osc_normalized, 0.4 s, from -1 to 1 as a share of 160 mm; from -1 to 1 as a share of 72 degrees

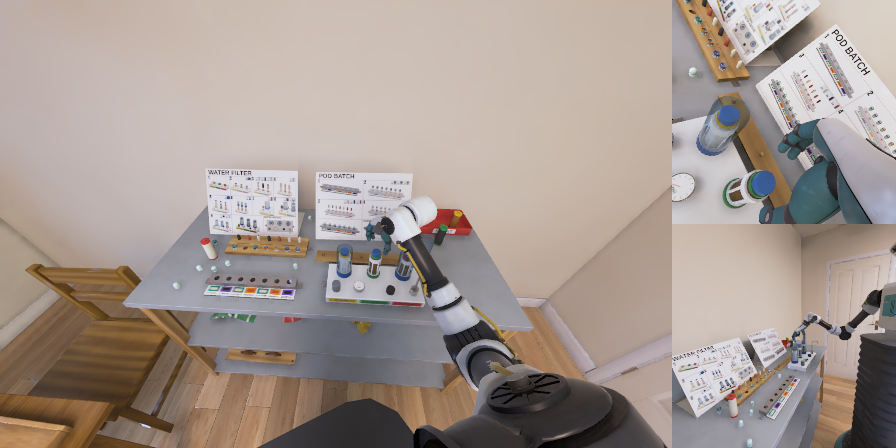R 507 -365 191, -1 0 -100, 99 11 -1, 63, tips 15 7 124, 24 86 126, 6 86 126, -10 40 66, -21 39 59. Base. Head -22 40. Camera 70 -38 723, 71 -29 -64, -38 -93 0

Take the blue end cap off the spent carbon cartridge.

[-0.002, -0.004, -0.176, 0.000, 0.000, 0.000, -0.01, 0.000, 0.048, 0.000, 0.000, -0.053, 0.000, 0.000, -0.050, 0.000, 0.000, 0.000, 0.000, 0.000, 0.000, 0.000, 0.000, 0.000, 0.000, 0.000, 0.000]
